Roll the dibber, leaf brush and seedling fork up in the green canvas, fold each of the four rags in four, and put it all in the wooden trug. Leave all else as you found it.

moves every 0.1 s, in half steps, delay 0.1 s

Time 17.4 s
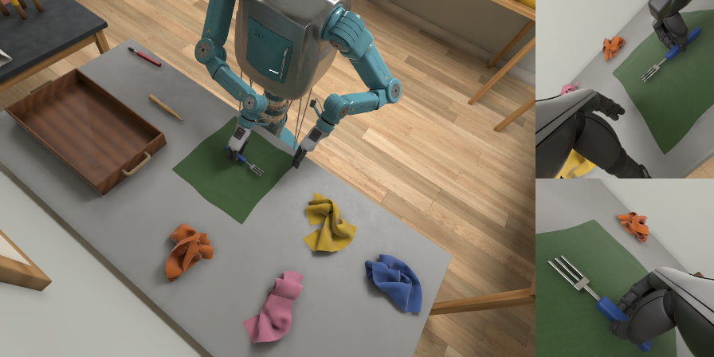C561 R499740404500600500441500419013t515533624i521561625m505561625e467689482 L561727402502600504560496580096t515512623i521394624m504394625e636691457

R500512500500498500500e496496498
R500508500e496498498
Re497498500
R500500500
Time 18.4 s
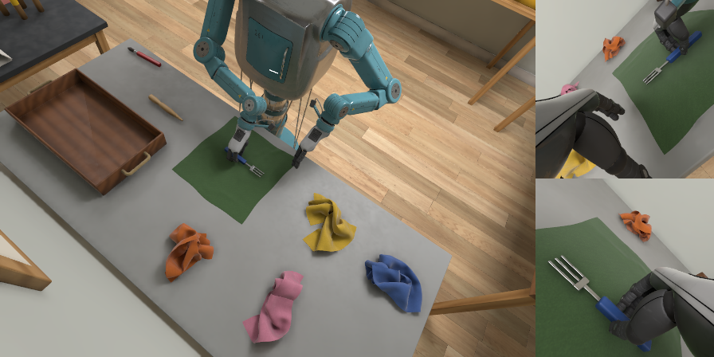C561 R499743404500600500442500418014t515532624i521561626m504561625e466688481 L561727402502600504560496580096t515512623i521394624m504394625e636691457

Rt500498500i500502500m500502500
Rt500498500i500503500m500503500
Rt500495500i500505500m500505500
Rt500496500
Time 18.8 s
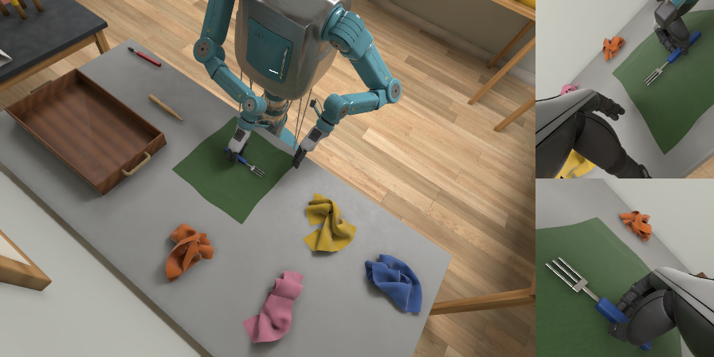C561 R499743404500600500442500418019t515530625i521563626m504563626e466688481 L561727402502600504560496580096t515512623i521394624m504394625e636691457

hold
hold
hold
hold
R500488500e491488494
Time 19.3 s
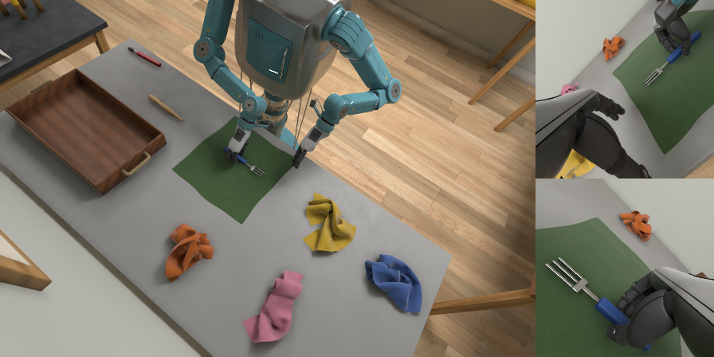C561 R499743404500600500442500418027t515526625i521568626m504568626e466688481 L561727402502600504560496580096t515512623i521394624m504394625e636691457

R498474501e481478489
R497466502e480478490
R498466504500500500500e485486494
R498468504
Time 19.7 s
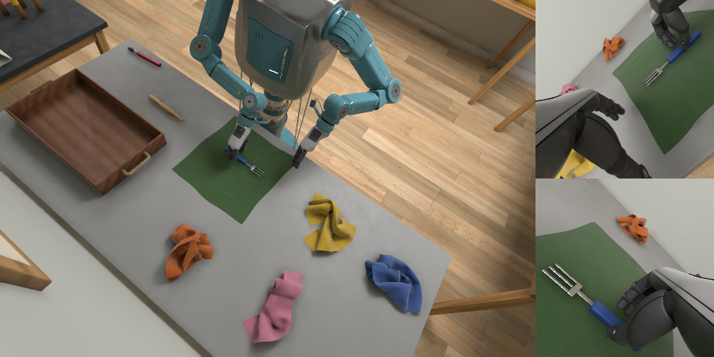C561 R499738404500600500442500418027t515526625i521568626m504568626e464685480 L561727402502600504560496580096t515512623i521394624m504394625e636691457

R496474505t500499500i500501500m500501500
R493482508500498500500t500493500i500507500m500507500
R491488512
R487490515e475492504
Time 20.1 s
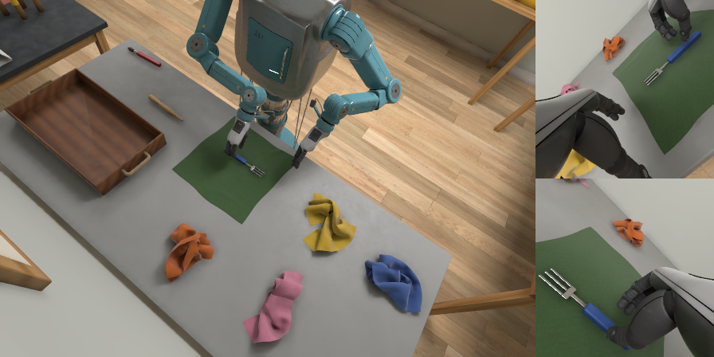C561 R498733406500600500443500418033t515523625i521571626m504571626e461684479 L561727402502600504560496580096t515512623i521394624m504394625e636691457

R483490521e469490506
R475492529e462496516
R470492536500498500500
R462492542
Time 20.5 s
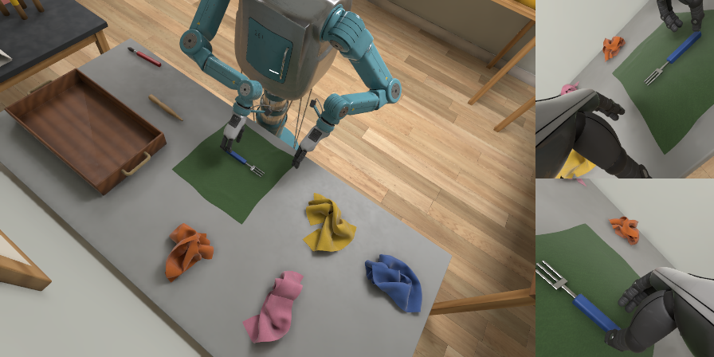C561 R493731411500600499443500418040t515519625i521574626m504575626e455683481 L561726402502600504560496580096t515512623i521394624m504394625e636691457

R457492548
R450494556
R445494560501498502500e438498550
R440494566e434492558
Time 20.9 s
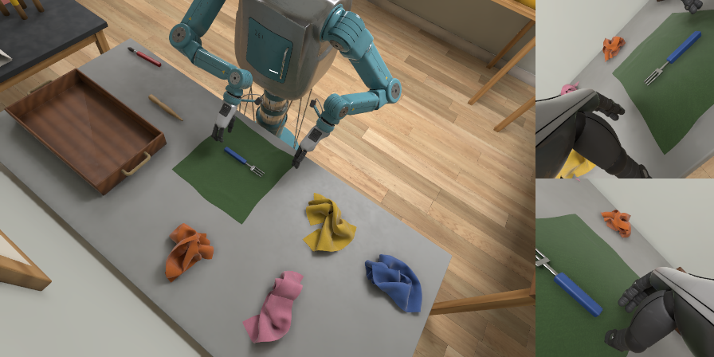C561 R484729421500600499444499417041t515519625i521574626m504575626e444684490 L561727402502600504560496580096t515512623i521394624m504394625e636691457

R435494570502498499500e434490568
R432496575e434490581
R430496579e436486587
R426496582501498502500e439480595
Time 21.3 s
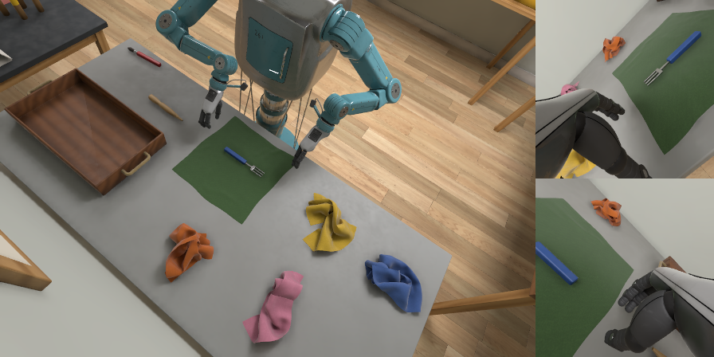C561 R470728436500600499445499416041t515519625i521574626m504575626e430682504 L561727402502600504560496580096t515512623i521394624m504394625e636691457

R425496583e445472603
R424498581e452466608
R425498580e460460612
R430500579502498499500e470456612
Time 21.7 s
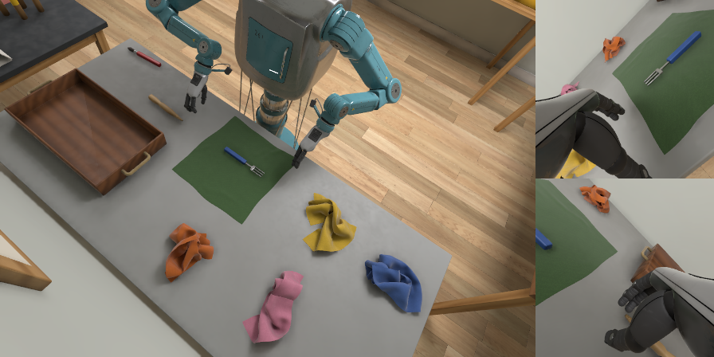C561 R454727453500600499446499416041t515519625i521574626m504575626e418677525 L561727402502600504560496580096t515512623i521394624m504394625e636691457

R434498575e478452610
R436500571500498500500e488450603
R438500567
R440502566
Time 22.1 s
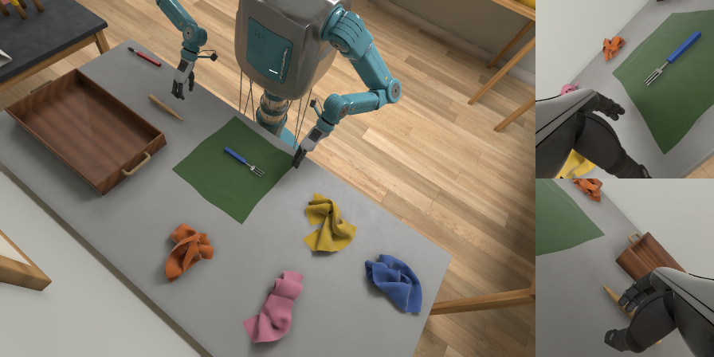C561 R440727469500600499447499415041t515519625i521574626m504575626e413667548 L561727402502600504560496580096t515512623i521394624m504394625e636691457

R443502567502498499500
R444504565
R443504564500498500500
R445504563
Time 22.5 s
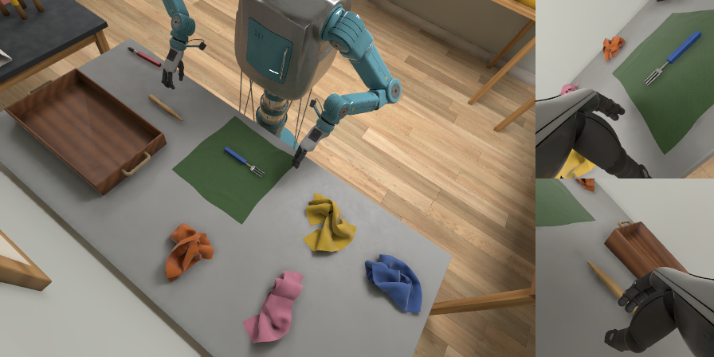C561 R429727482500600500448500414041t515519625i521574626m504575626e415656566 L561727402502600504560496580096t515512623i521394624m504394625e636691457

R445504563500498500500
R446506561
R448508560
R448508557500498500500
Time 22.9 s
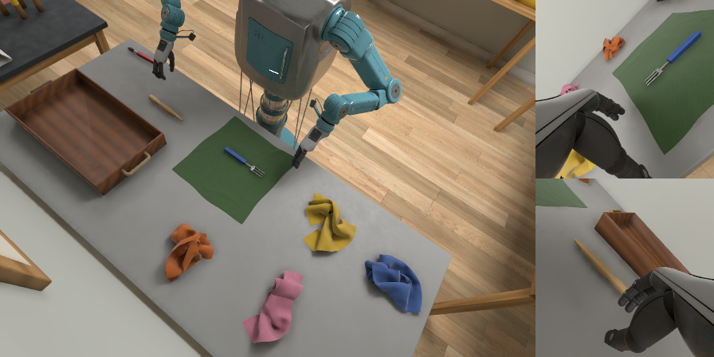C561 R417729495500600500449500414041t515519625i521574626m504575626e420646579 L561727402502600504560496580096t515512623i521394624m504394625e636691457

R450506556
R451508555
R453508554
R455508552500498500500
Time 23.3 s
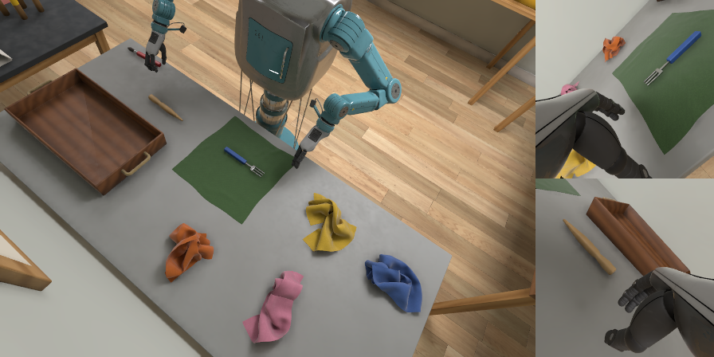C561 R407730507500600499450499413041t515519625i521574626m504575626e424638585 L561727402502600504560496580096t515512623i521394624m504394625e636691457

R457508548
R458508547
R460508546
R461508545
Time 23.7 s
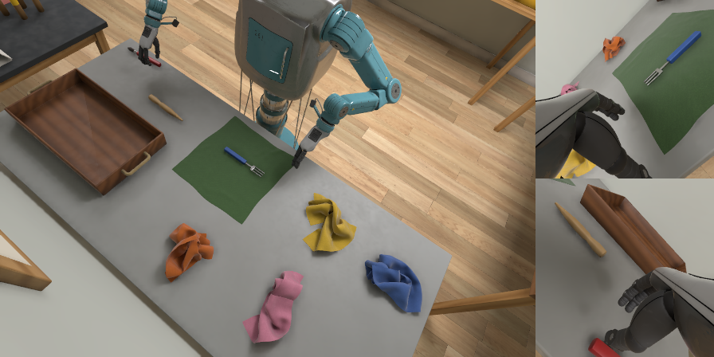C561 R398732517500600499451499413041t515519625i521574626m504575626e426634587 L561727402502600504560496580096t515512623i521394624m504394625e636691457

R464508542501498502500
R466508538
R468508537
R470508533
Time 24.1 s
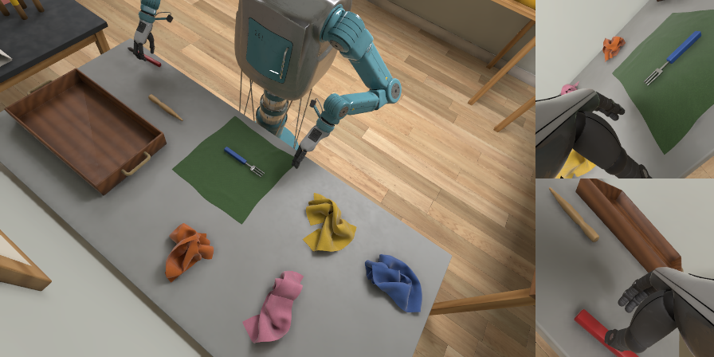C561 R390733525500600500452499412041t515519625i521574626m504575626e426631586 L561727402502600504560496580096t515512623i521394624m504394625e636691457

R473506531
R483504518
R495502506500498500500
hold
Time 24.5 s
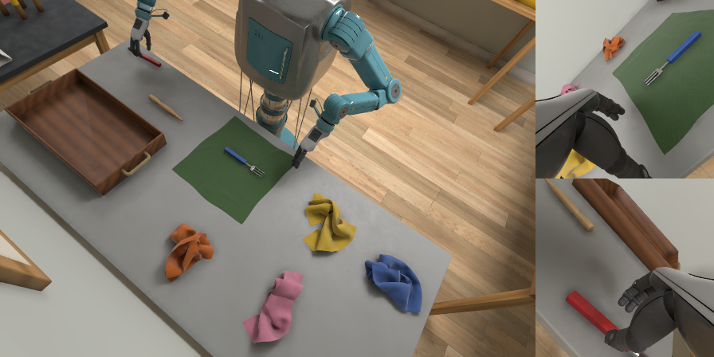C561 R386735530500600500452499412041t515519625i521574626m504575626e424629583 L561727402502600504560496580096t515512623i521394624m504394625e636691457

R500500500
hold
hold
R501516502500502500500t500503500i500498500m500498500
R502532503t501507499i500495499m500498499
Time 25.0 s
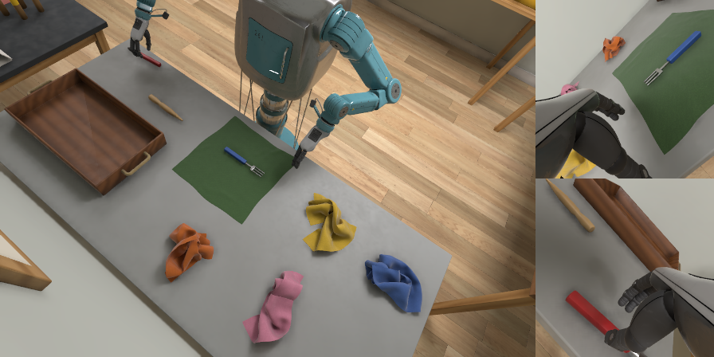C561 R386735530500600500453499412041t515519625i521574626m504575626e424629583 L561727402502600504560496580096t515512623i521394624m504394625e636691457

R502542503t500504500i500496500m500497500
R502538503502500499500t500504499i500497499
R501524502t500508498i500495499m500497499
Rt500500499i500499500m500499500
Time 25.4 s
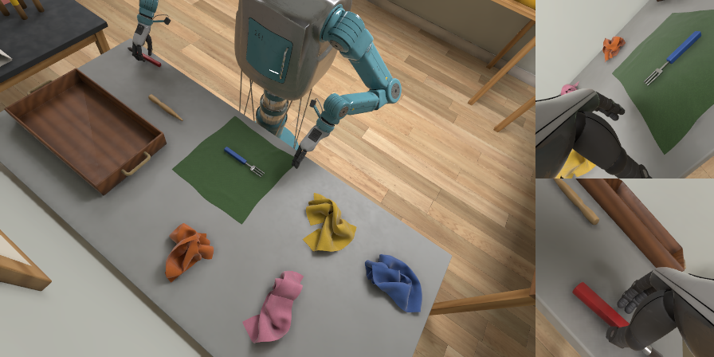C561 R386742531500600500452500412032t515524624i521570625m504572625e423635584 L561727402502600504560496580096t515512623i521394624m504394625e636691457

Rt500504499i500496499m500498499
Rt500496502i500502501m500499501
Rt500501501i500499500m500499500
Rt501506499i500496499m500498499
Rt500498500i500501500m499500500
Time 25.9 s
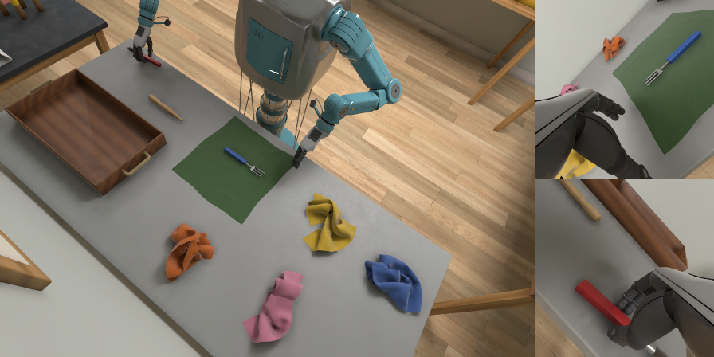C561 R386743531500600500452500412028t515526624i521568625m504570625e423636583 L561727402502600504560496580096t515512623i521394624m504394625e636691457

R500500503
Rm500501501
hold
hold
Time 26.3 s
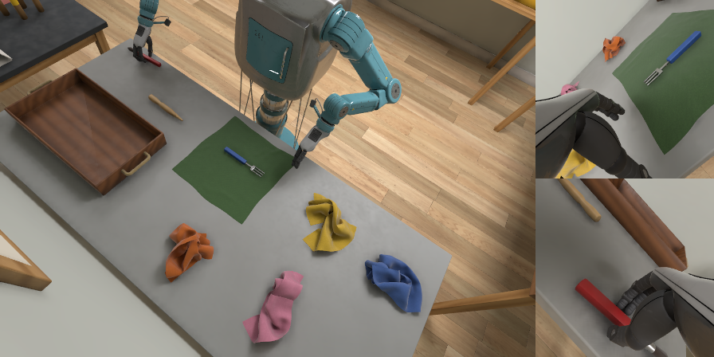C561 R386743531500600500452500412029t515525624i521569625m504570625e423636583 L561727402502600504560496580096t515512623i521394624m504394625e636691457

Rt500505500i500496500m500495500
hold
Rt500505500i500496500m500495500
Rt500504500i500496500m500495500
Rt500504500i500496500m500495500
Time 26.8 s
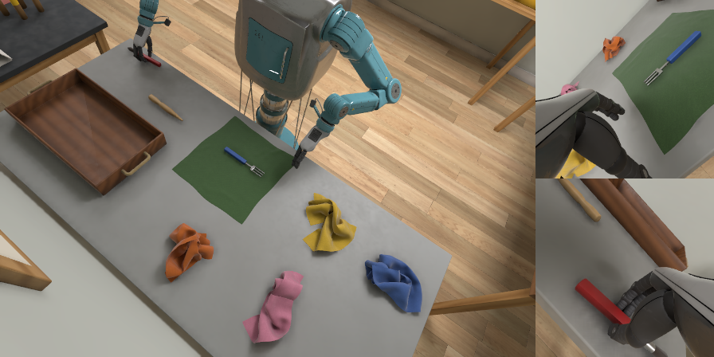C561 R386743531500600500452500412022t515529624i521565625m504565625e423636583 L561727402502600504560496580096t515512623i521394624m504394625e636691457

Ri500496500m500495500
Rt500501500i500495500m500497500
Ri500499500m500499500
Rt501507498i500497499m500498499
